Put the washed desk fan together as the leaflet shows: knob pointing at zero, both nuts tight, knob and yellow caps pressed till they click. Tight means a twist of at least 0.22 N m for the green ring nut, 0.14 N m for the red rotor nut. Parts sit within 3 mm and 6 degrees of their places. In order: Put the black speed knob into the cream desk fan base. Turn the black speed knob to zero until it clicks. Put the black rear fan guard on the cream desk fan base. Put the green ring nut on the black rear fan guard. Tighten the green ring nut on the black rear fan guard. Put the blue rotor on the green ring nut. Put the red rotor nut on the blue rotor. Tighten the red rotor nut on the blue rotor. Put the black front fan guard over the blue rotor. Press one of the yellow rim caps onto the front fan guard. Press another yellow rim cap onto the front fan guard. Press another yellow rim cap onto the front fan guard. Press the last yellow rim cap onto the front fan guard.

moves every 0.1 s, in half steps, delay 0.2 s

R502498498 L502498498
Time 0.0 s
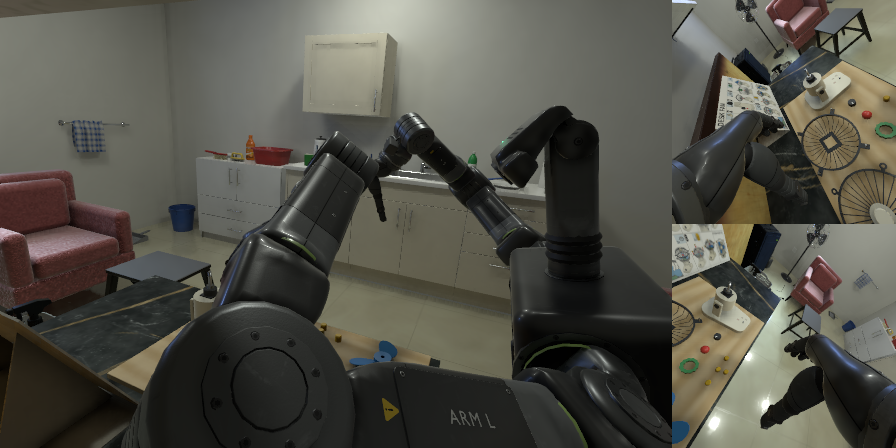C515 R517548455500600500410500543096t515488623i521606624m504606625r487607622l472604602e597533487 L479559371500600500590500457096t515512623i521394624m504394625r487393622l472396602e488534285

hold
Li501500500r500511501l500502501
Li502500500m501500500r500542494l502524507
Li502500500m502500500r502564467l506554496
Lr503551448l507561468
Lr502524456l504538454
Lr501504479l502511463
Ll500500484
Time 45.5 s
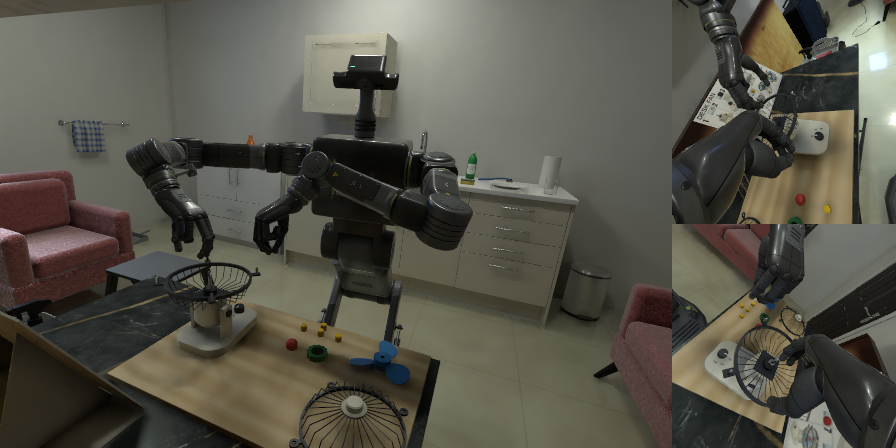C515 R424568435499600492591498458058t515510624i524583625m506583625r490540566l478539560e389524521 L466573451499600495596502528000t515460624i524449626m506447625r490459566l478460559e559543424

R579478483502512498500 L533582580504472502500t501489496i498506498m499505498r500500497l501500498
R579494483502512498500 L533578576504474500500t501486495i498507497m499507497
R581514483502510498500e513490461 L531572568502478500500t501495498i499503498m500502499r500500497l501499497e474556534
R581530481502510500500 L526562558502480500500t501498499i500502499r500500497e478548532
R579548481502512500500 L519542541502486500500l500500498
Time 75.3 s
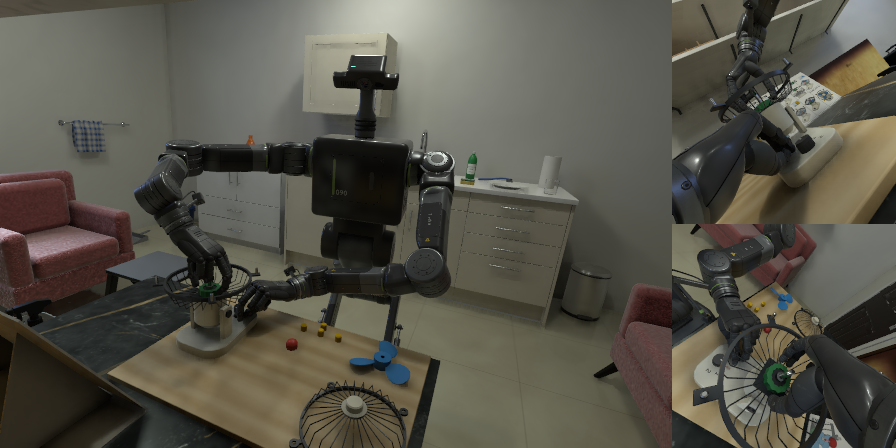C515 R434587428500600501597500477053t515512624i523581626m506581625r490540566l479539560e394528504 L448615443440567456554575539000t515452621i525448626m505448625r490458558l479459552e561579443

Lr500500501l500500501
Lt499505501i499502500
R502498502
Rt500504500i500497500m500497500
R504502502t500505500i500495500m500495500 Lt499502501i499503499m499501500
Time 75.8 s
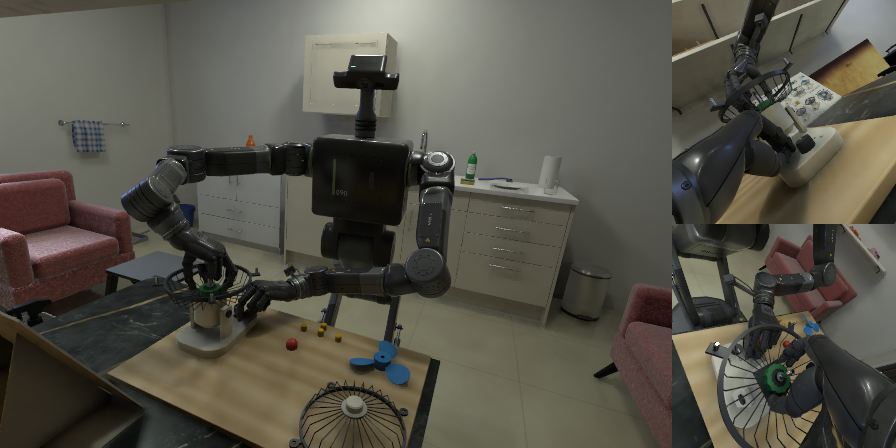C515 R434587428501600500599499515053t515512624i523581626m506581625r490540566l479539560e399529495 L448615443440567456554575539000t515452621i525448626m505448625r490458560l478460555e561579443

R502506502500502502500t500505500m500495500 Lt500497499i499505498m499504499r500500499l501500499
Rt500504500i500495500m500495500 Lt500495498i498506498m499505498r500499498l500499498
R502500500500504500500t500504500i500499500m500495500 Lt499504501i499501500m501500500r500499497
Rt501501500i500499500m500499500 Lt500502501i499503499m501500500
R500498502498504500500t501507499i500496499m500497499r500500498l500501498 Lt500501501i499503499m501501499r500501500l501500500
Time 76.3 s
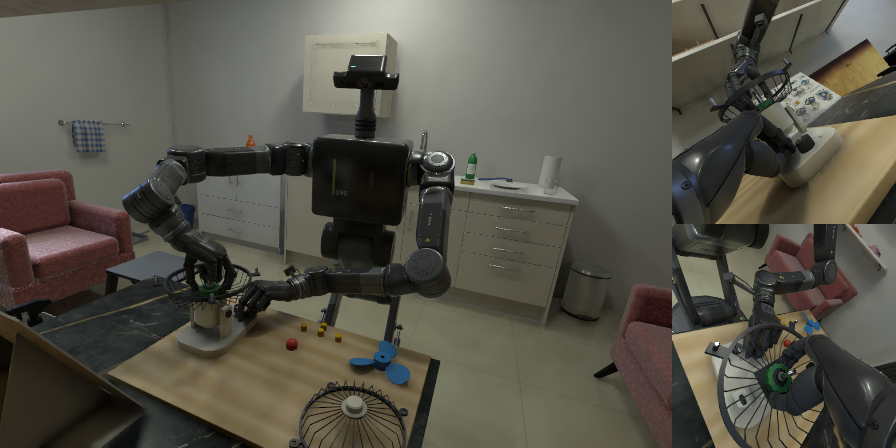C515 R434588428500600501599500514044t515517624i523576626m506576625r490540566l479539560e399530495 L448615443440567456554575539000t515452620i525449626m504450625r490458559l479460554e561579443

R500498502498504500500t501513498i500493499m500494498r500500497l500500497 Lt500499501i498504499m500502499r500501501
R502498502500510500500t501514498l501500497e495492508 Lt500498500i498504498m500503498
R502498500500532500500t502514498i499492499m499492498r500500497l501500497 Lt501497500i498505498m500504498
R502498502500560502500i499492499m499492498r500500497 Lt501496499r500499499
R500498502500588502500r500500497l500500498 Lt501495499i497507497m501505497l500500499
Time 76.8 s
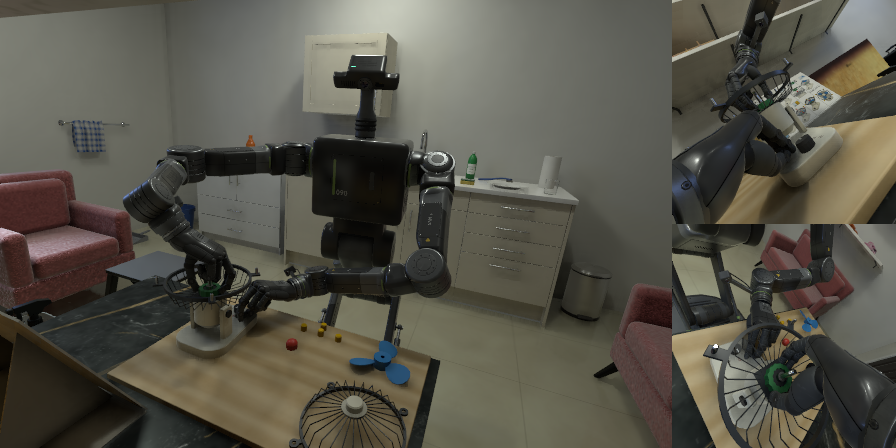C515 R434588428500600500600500509042t514518624i524575625m507575625r490540564l479539557e398529496 L448615443440567456554575539000t515452621i525449626m505449625r490458559l479459553e561579443

R500498502500602500500r500500497l500500498e467480578 Lt501494498m501506497r500499498
R502498502498596498500e475468570 Li497508497l500499499
R502498502498586500500r500501497l500501498 Ll500499499
R502500502500578500500 Lr500499499
R502500502500574500500
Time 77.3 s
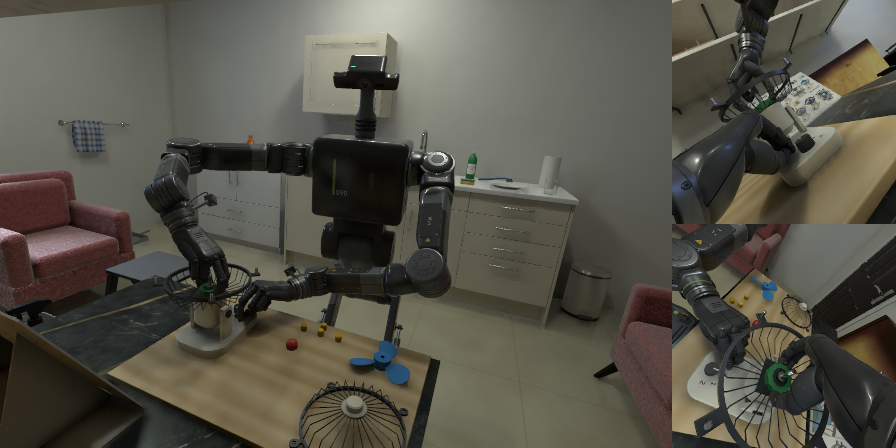C515 R434588428500600500581500442041t515519624i524575625m506575625r490540560l479539554e391525512 L448615443440567456554575539000t515451621i525449626m506449625r490457557l478459552e561579443

R504498504500570500500r499501499l500501498
R504498502500568500500
R504500502500572500500
R504500502500576500500r500501499l500501499
R504498502500580500500
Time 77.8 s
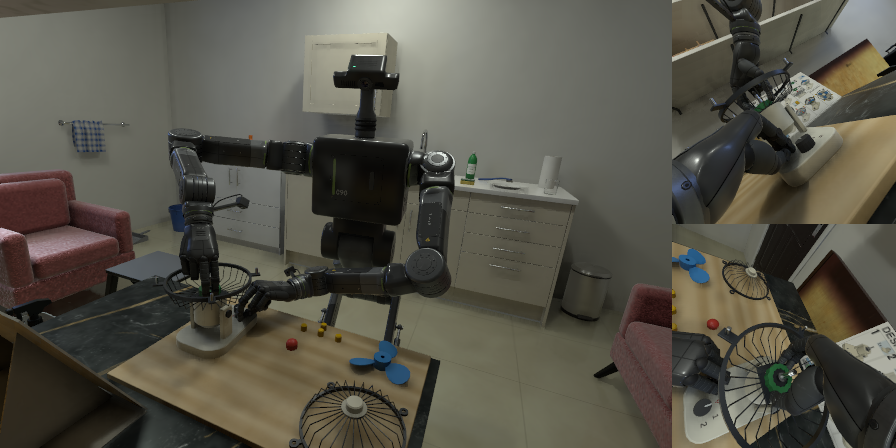C515 R434588428500600500530500405041t514519624i524575625m506575625r490541557l478541551e390520517 L448615443440567456554575539000t516451621i525449626m506449625r490457556l478458551e561579443

R504498500500592500500
R504500500502606502500r500501499
R504500500502614502500
R504498500500616502500e549506399
R504498500500618502500
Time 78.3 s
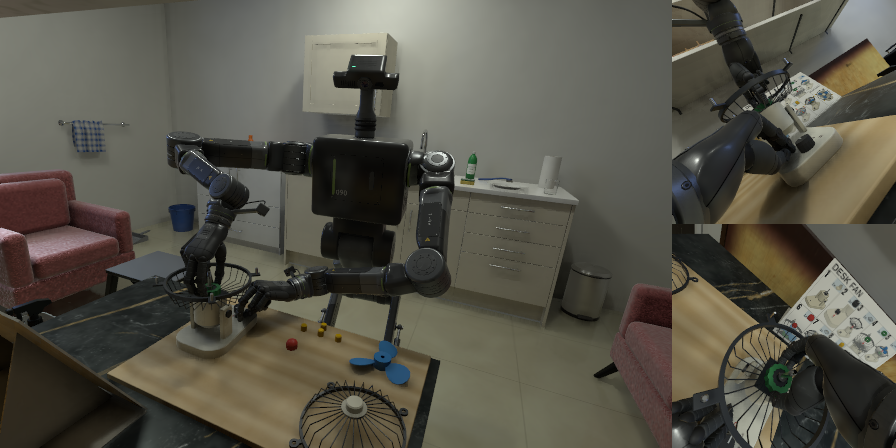C515 R434588428501600500456500410041t514518624i524575625m506575625r490542556l478542551e393522508 L448615443440567456554575539000t516451621i525449626m506449625r490457556l478458551e561579443

R504498500502618502500t504515497e560510406
R506500500504618500500e566492411
R506500500504616500500e569460421
R504498500502616502500e570442433
R504498500502614502500e568442443
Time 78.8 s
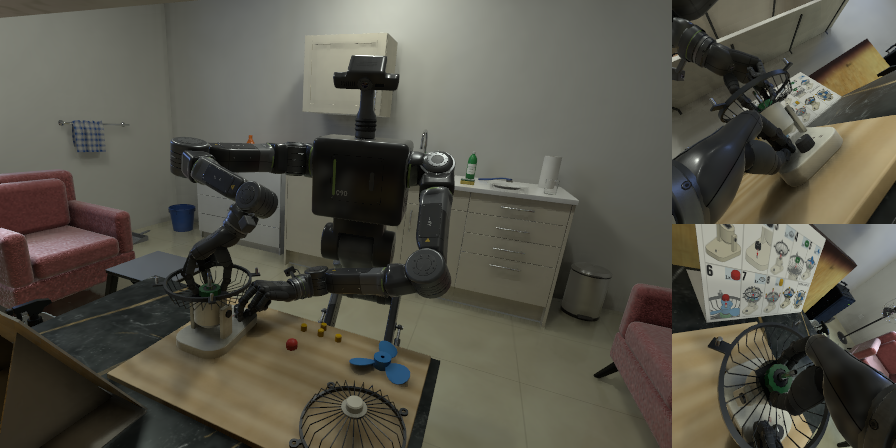C515 R434589428501600499400501490041t514518624i524575625m506574625r490543556l478542550e406524485 L448615443440567456554575539000t516451621i525449626m506449625r490457556l478458551e561580442

R504498498502580500500e548460465
R504498498502536498500
R504498500500510498500
R504498500
hold
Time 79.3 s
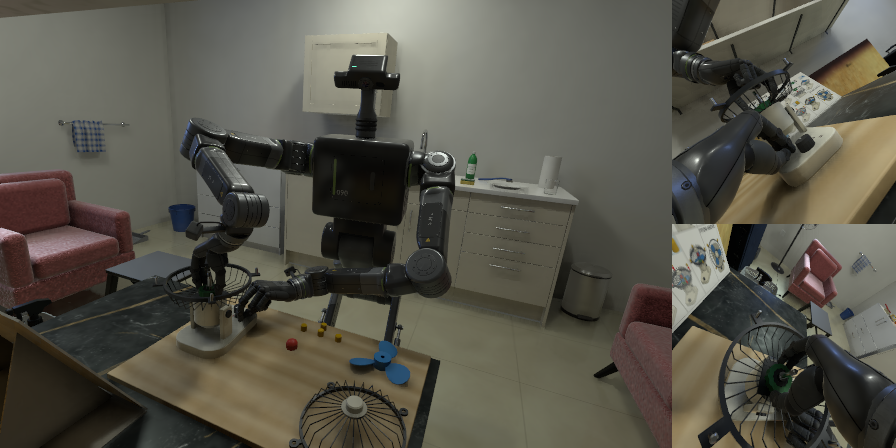C515 R434589428500600500421500561041t514519624i524575626m506575625r490543556l478542550e418513474 L448615443440567456554575539000t516451621i525449626m506449625r490457556l478458551e561579443

Rt502509499i499495499m500495499
R504498500502498500500t500501500i500499500m500499500
Rt500499500i500501500m500501500
R504498500500496498500t500499500i500502500m500502500
R504496500500492498500t500498500i500502500m500502500
R504492500500482500500t500497500i500502500m500502500
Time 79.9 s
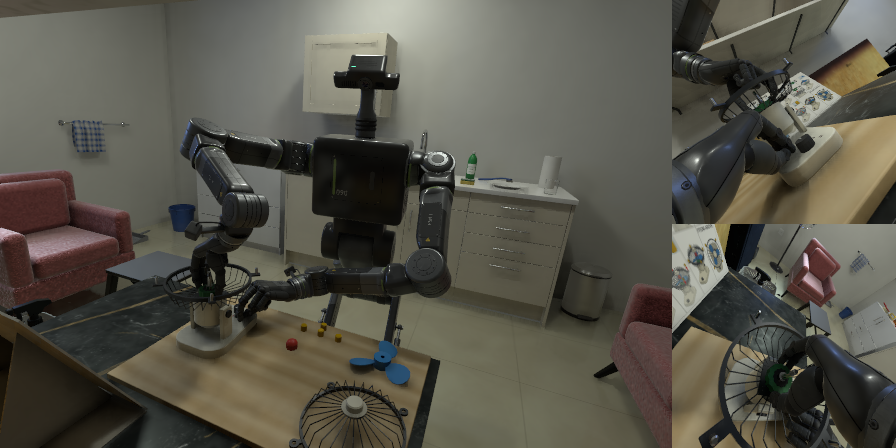C515 R434589428499600500421500561044t514517624i524576626m506576625r490543556l478542550e419513474 L448615443440567456554575539000t516451621i525449626m506449625r490457556l478458551e561579443

R502490502502464500500t501496500i500504500m500504500r500499502l500499502
R502492502500432500500i500503500r500499503l500499503
R502496502500406500500r500498507l501498506e468474534
R502498504500394500500r500499506l501499503
R502498502500392500500m501500500e456472555
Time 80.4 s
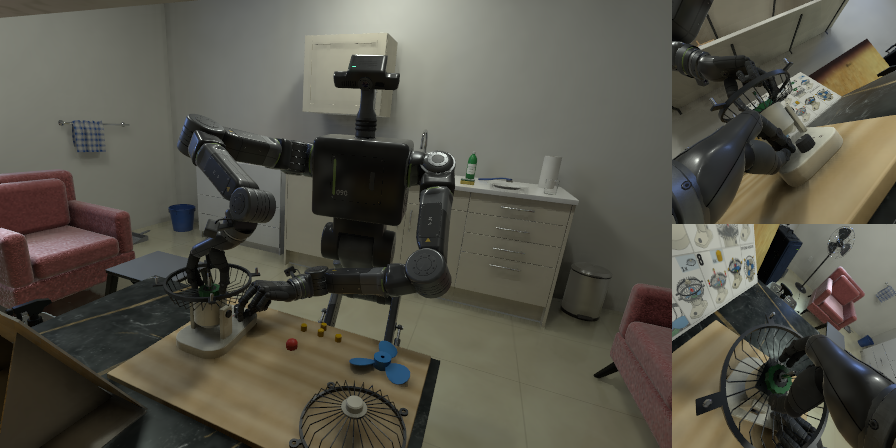C515 R435588428500600500404500529053t514513624i523581626m506581625r490541558l478541553e416510477 L448615443440567456554575539000t516451621i525449626m506449625r490457556l478458551e561579443

R502498502500392500500r500500502l500500502
R502496502500392500500r500500502
R502498502500394500500r500500502e436518586
R500498502500394500500r500500502l500500502
R500498502500394498500e442542596
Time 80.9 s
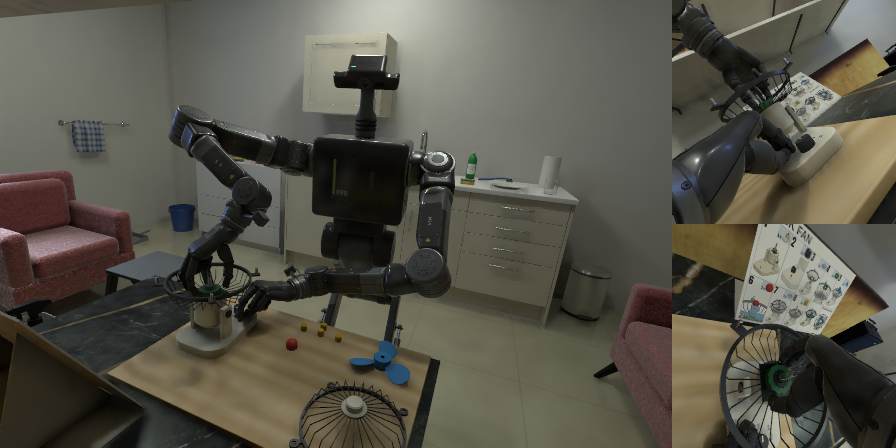C515 R435588428500600501421500439053t515513624i524581626m507581625r490540564l478540557e405506491 L448615443440567456554575539000t516451621i525449626m506449625r490457556l478458551e561579443

R500496502498398498500
R500498502498408498500
R500498500498418498500l501499501e489492541
R502498500500426498500
R500496498500436500500
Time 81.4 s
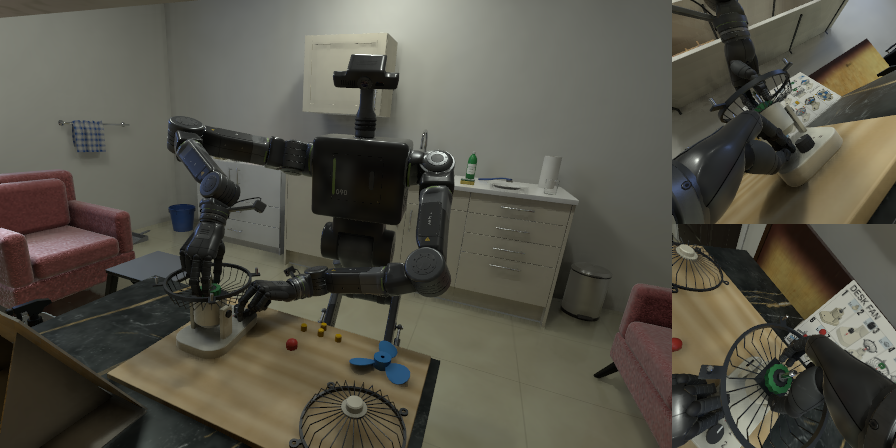C515 R435588429500600501497501400053t515513624i523581626m507581625r490540566l478540559e392512512 L448615443440567456554575539000t516451621i525449626m506449625r490457556l478458551e561579443

R498496498500440500500e495514508
R500496498498440500500e488540507
R500498500500436500500e490564505
R502498502500430500500e495574490
R502498502500424498500e503570478
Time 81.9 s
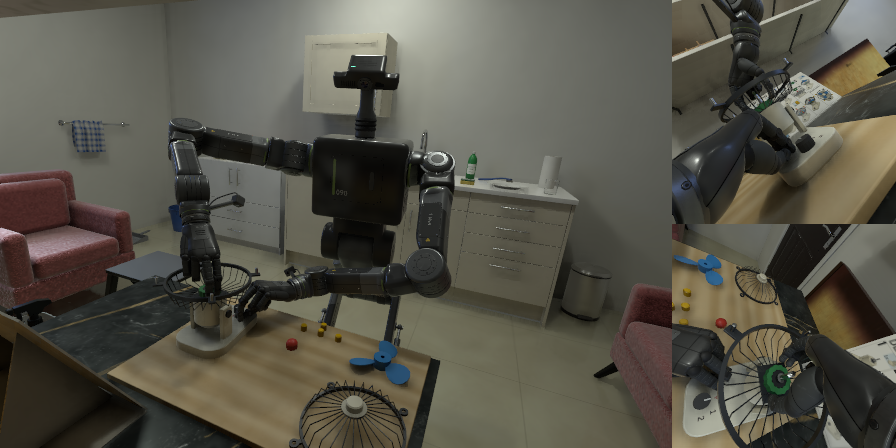C515 R434587428500600500551500414053t515513624i524581626m507581625r490540566l479539560e391513515 L448615443440567456554575539000t516451621i525449626m506449625r490457556l478458551e561579443

R502500502500412498500
R502498500498398500500 Lt500497499i497506497m500505497
R504498500498392500500 Li497507497r499501500
R504498500500398500500 Lt501495498
R504496500500434500500 Lt501494498i497508497m499506497
